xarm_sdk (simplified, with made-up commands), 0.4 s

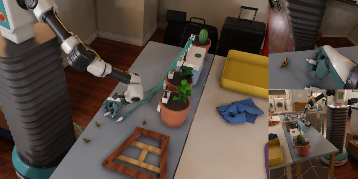R 55 -528 797, -41 12 -91, 28 96 0, 15, tips 17 26 107, 18 68 107, 7 44 74, -10 40 66, -22 39 60. Base. Camera -732 -1262 1844, 63 45 -63, 60 -80 2
arm.set_servo_cartesian([55.3, -528.0, 797.2, 180.0, -25.1, 164.0])
arm.set_gripper_position(131)
arm.move_thumb(17.1, 26.1, 106.6)
arm.move_index(17.6, 68.0, 107.4)
arm.move_middle(6.5, 43.8, 74.3)
arm.move_ring(-9.9, 40.3, 65.6)
arm.move_little(-21.6, 39.3, 59.8)
base.move(0.0, 0.0, 0.0)

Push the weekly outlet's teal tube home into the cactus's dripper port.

arm.set_servo_cartesian([53.5, -525.5, 800.1, 179.9, -25.1, 164.0])
arm.set_gripper_position(128)
arm.move_thumb(16.7, 26.0, 106.8)
arm.move_index(17.6, 68.1, 107.4)
arm.move_middle(6.5, 43.8, 74.4)
arm.move_ring(-9.9, 40.4, 65.4)
arm.move_little(-21.2, 39.4, 59.2)
base.move(-0.1, 0.0, 0.0)
